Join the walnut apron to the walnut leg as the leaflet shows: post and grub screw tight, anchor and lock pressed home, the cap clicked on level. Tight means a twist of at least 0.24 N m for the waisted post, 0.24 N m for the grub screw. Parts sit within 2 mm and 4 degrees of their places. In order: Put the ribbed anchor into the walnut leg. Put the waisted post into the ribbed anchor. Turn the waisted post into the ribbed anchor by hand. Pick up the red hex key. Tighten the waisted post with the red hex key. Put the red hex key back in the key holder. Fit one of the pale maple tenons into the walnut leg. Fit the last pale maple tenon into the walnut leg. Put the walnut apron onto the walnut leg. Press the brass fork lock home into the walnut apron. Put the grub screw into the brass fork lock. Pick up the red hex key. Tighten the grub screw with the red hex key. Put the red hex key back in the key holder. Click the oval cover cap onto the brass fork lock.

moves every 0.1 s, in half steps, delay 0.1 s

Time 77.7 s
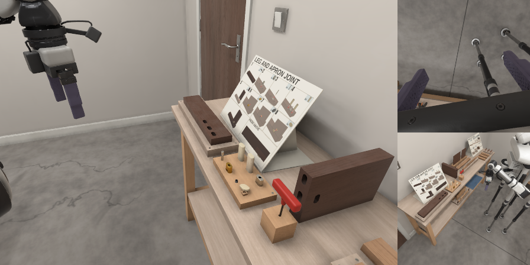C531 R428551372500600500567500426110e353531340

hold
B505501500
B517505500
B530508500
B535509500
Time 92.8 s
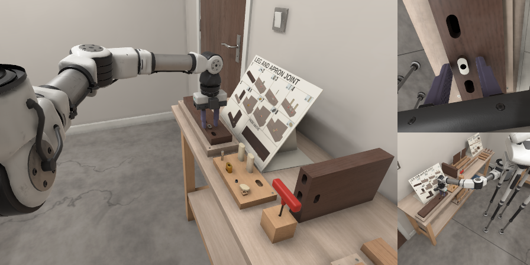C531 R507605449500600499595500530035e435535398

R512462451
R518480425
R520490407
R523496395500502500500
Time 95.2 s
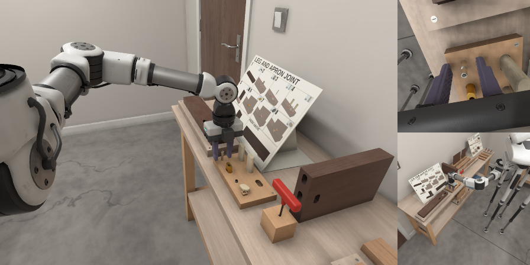C531 R516614412500600500595500531035e430534398

hold
R500500500500500500464
hold
hold
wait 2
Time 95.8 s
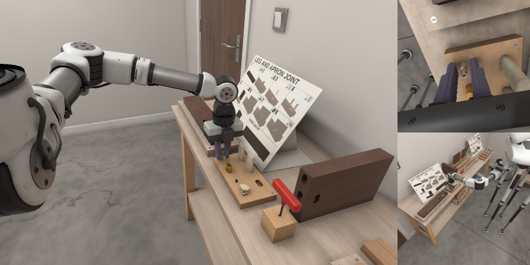C531 R516614412500600500595500531007e430534398

hold
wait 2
R500488500
R500472500
R500444500
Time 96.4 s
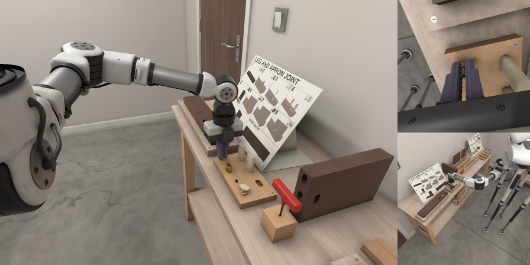C531 R516613412500600500595500531007e430533397

R499424502
R499418504500492500500
R498430506500480500500
R498454512499458502500
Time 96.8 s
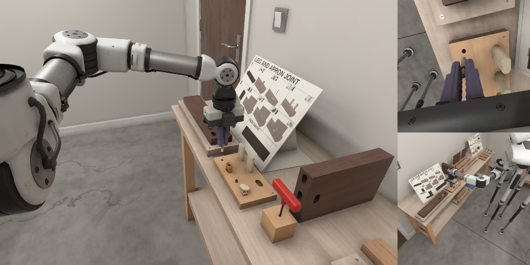C531 R516600412501600500595499532007e428527397

R497476520499438502500
R494492526500416500500
R493498529500404500500
R492500533500398500500
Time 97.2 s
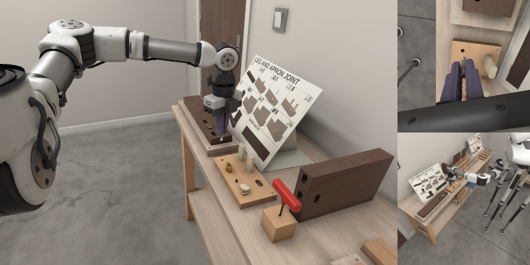C531 R515593415500600500573500568007e429522396

R493500534500396500500
R492502531500394500500
R492502531500394500500
R492500531500396500500
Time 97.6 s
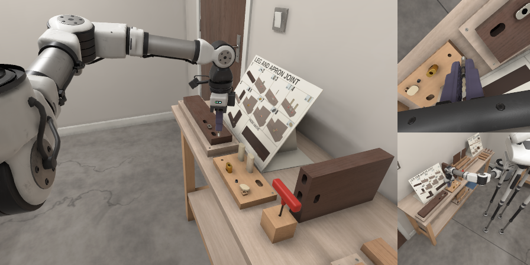C531 R513593422500600500506500600007e429520395

R492500531500396500500
R492500531502396501500
R492500531502396501500
R492500531500394500500
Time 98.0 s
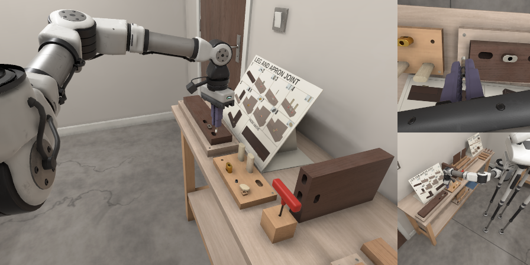C531 R512593429500600500429500571007e431517395

R492500533500394500500
R494500532500396500500
R492502531499396502500
R492502531500394500500
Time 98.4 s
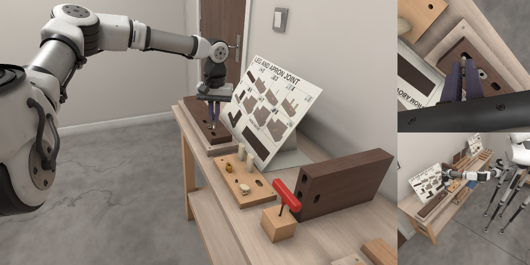C531 R510593436500600500400500503007e434515394

R492500533502394501500
R492500531502396501500
R492500531500396500500
R492500533500396500500
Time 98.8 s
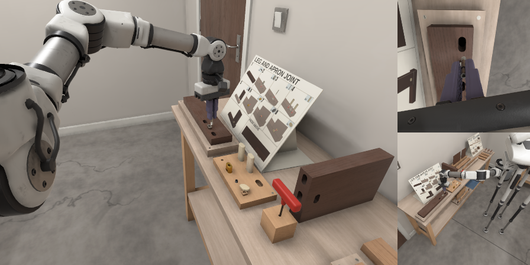C531 R508593443500600500426500433007e437513394

R492502531500396500500e516502502
R495506524500404500500e511510504
R496514516499416502500e507516505
R499514508501440503500e507510503
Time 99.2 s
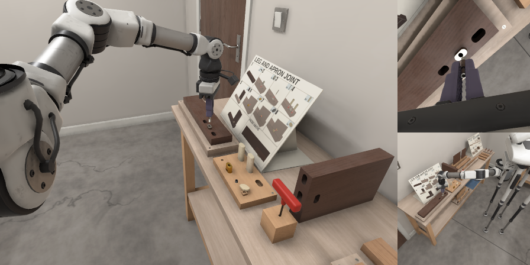C531 R507594449500600500488500401007e439515394

R499512504502462501500e506500500
R500506500500482500500
hold
hold
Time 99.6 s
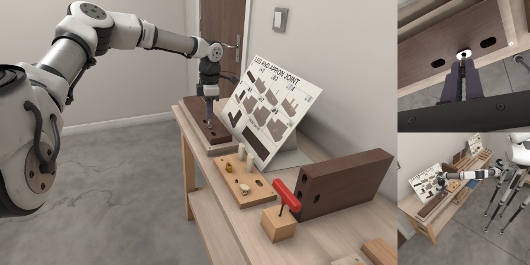C531 R507596449500600500513500401007e440515394

R500500500500500500500
R500500500
R500504500
R502506501501500498500
R503508499
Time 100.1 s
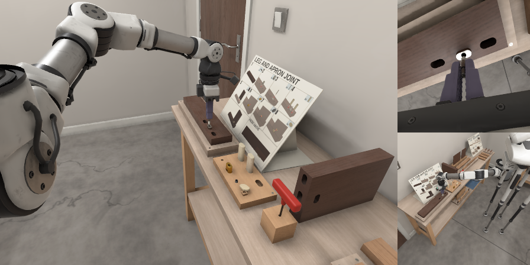C531 R507597449500600500513500401007e440515394

R503508499
R500510500
R500510500
R500510500
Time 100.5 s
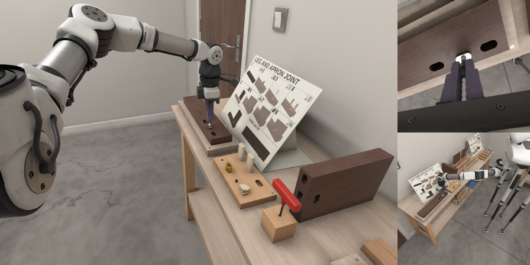C531 R507599449500600500513500401007e440516395

R500510500
R500508500
R500508500
R500506500
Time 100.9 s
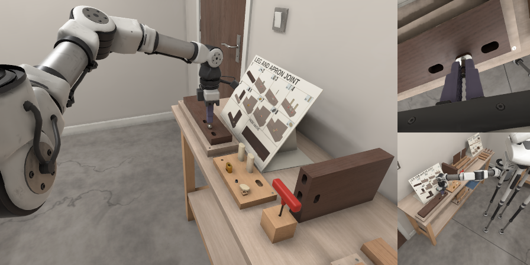C531 R507601449500600500513500401007e440517395

R500500500
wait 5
R500500500501548498500
R500500500501596498500
R502500501500618500500
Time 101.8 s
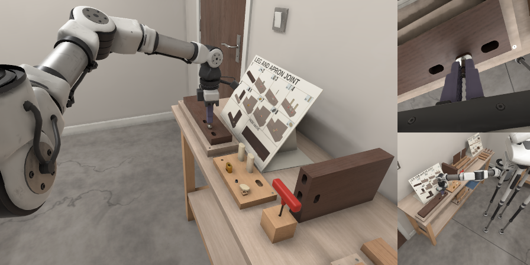C531 R507601449501600501491501400007e439518395

R502500501500618500500
R500500500501620498500
R500500500501620498500
R500500500500620500500
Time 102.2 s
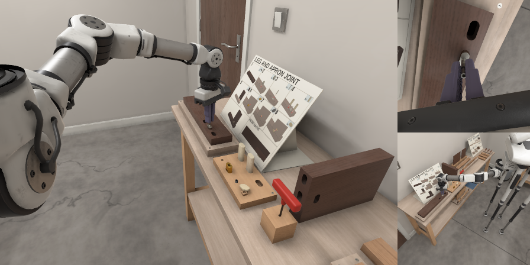C531 R507601449500600500425501434007e438521396

R502500501500620500500
R502500501501618498500
R500500500501618498500
R500500500501620498500
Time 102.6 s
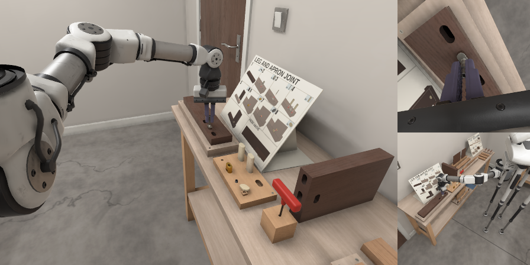C531 R507601449500600500401500513007e436525397

R500500500500620500500
R502500501500620500500
R502500501500620500500
R502500501501620498500
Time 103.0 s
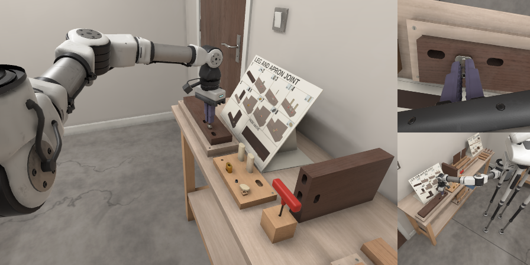C531 R507601449500600500455500589007e435528397

R500500500501620498500
R502500501501620498500
R502500501500620500500
R502500501500620500500
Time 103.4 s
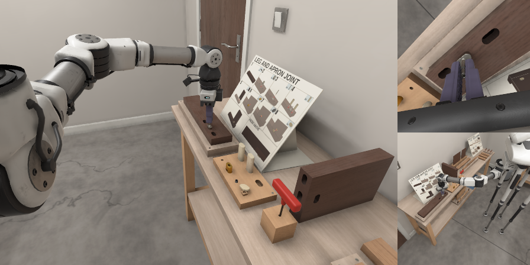C531 R507601449501600500529500596007e434530398

R502500501501620498500
R502500501501620498500
R502500501501620498500
R502500501501620498500
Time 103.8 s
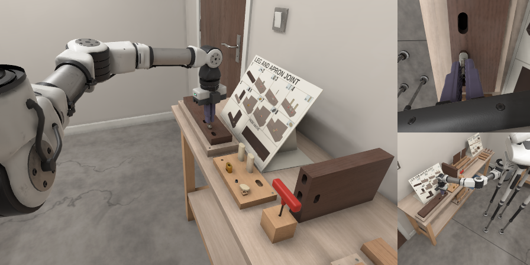C531 R507601449501600500595500530007e434533398

R502500501503620499500
R502500501503620499500
R502500501501612498500
R502498501500572500500
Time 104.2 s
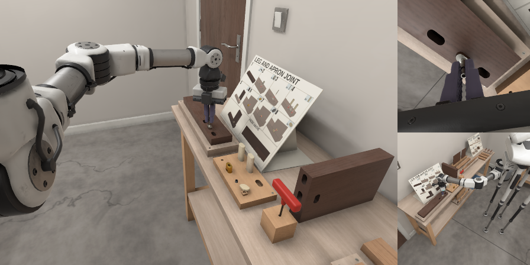C531 R507601449501600500585499447007e433535398

hold
hold
R502498501501500498500
hold
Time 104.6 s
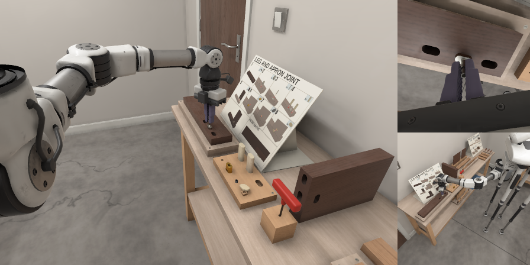C531 R507601449500600500572500430007e434535398

R502498501500500500510
hold
hold
hold
R500500500
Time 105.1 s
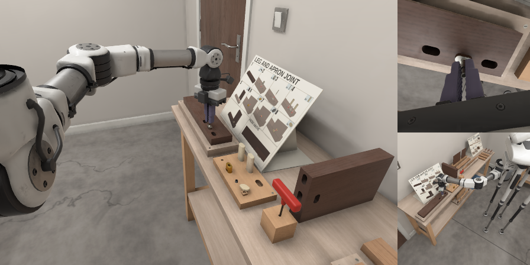C531 R507601449500600500571500430009e434535398

hold
R498500499500492500500
R500500500500450500500
R500500500500404500500
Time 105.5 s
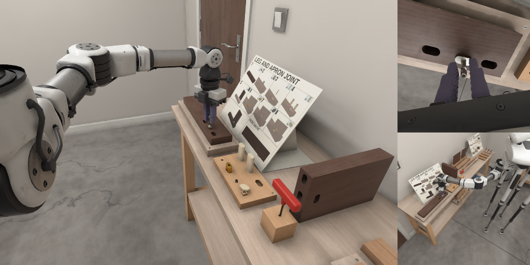C531 R507601449500600500575500434017e434535398

R500500500500382500500
R500500500500378500500
R500500500500376500500
R500500500500376500500
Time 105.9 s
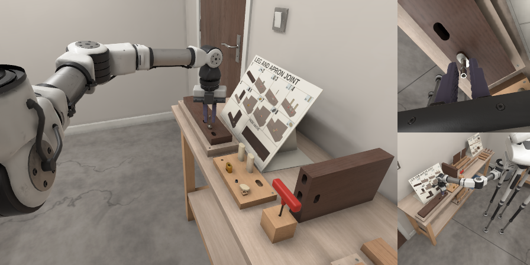C531 R507601449501600500600499501017e434533398

R500500500500376500500
R500500500500376500500
R500500500500376500500
R500500500498378499500
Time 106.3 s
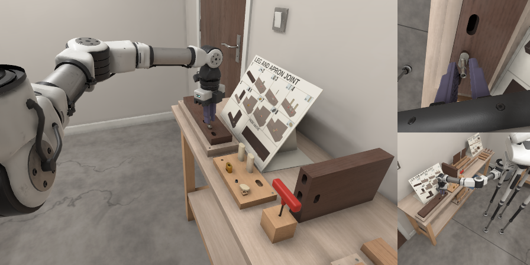C531 R507601449500600501562499578017e434531398

R500500500498378499500
R500500500500376500500
R500500500500376500500
R500500500500376500500
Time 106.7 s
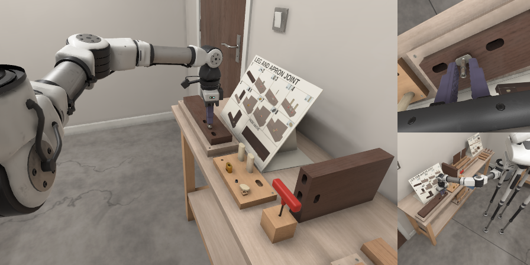C531 R507601449500600500478500598017e435529397

R500500500500376500500
R500500500500376500500
R500498500500378500500
R500500500500378500500e508478497
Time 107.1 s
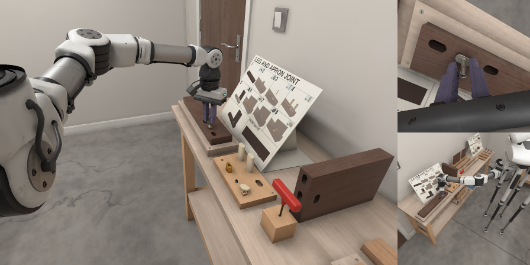C531 R507601449501600500410500544017e435527397

R500500500500376500500
R500500500500376500500
R501500498498376499500
R500500500498376499500
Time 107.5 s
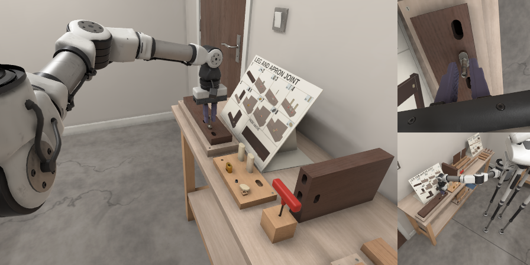C531 R507601449501600501409501458017e437523396

R500500500500376500500
R500500500499378502500
R500500500499378502500
R500500500500384500500
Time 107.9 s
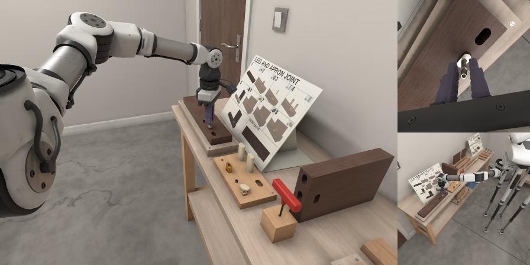C531 R507601449501600500475501403017e439519396

R500498500500426500500
R500500500500470500500
hold
hold
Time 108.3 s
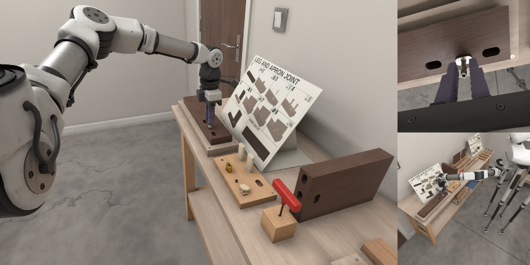C531 R507601449500600501531500405017e440517395

R498500499500502500483
hold
hold
hold
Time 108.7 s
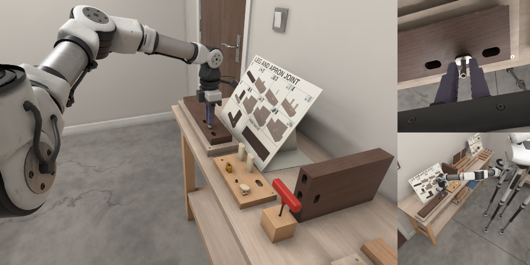C531 R507601449500600501530500405012e440516395

hold
hold
R502500501500508500500
R502500501500550500500
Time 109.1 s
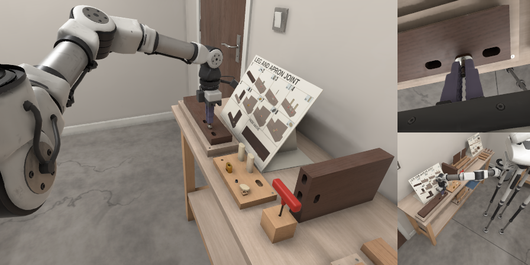C531 R507601449500600500528500404006e440517395

R502500501500594500500
R500500500501618498500
R500500500501622498500
R502500501500624500500
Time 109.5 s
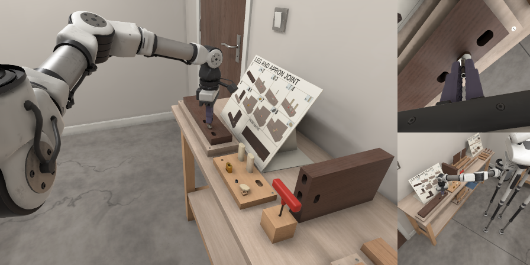C531 R507601449501600501464501407006e439519396

R502500501500624500500
R502500501500624500500
R500500500501624498500
R500498500501624498500
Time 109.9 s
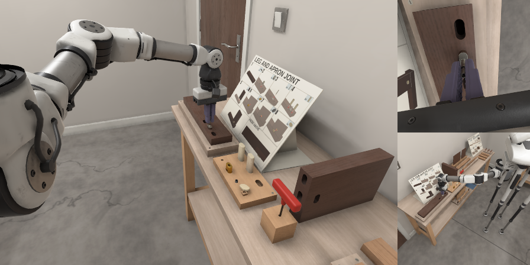C531 R507601449500600500405500470006e437523396

R500498500500624500500
R502498501500624500500
R500498500500624500500
R500498500501622498500
